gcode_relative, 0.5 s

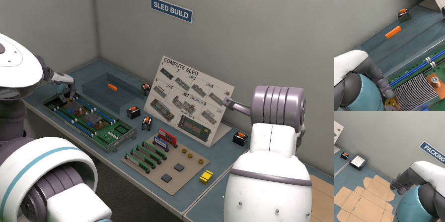R 429 -546 531, 0 0 -100, 100 0 0, 119, tips 21 -14 152, 30 130 154, 6 130 155. L 599 607 58, 0 0 -100, -100 0 0, 4, tips 19 -41 153, 26 -76 155, 9 -55 87. Base. Camera -206 -756 1133, 60 52 -60, 67 -75 2

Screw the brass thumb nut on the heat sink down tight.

T2 G91 G1 X-0.6 Y0.0 Z0.4 A0.0 B0.0 C0.0 S0.0
T2 M100 (thumb) -4.2 -4.4 1.1
T2 M100 (index) 4.3 3.6 0.8
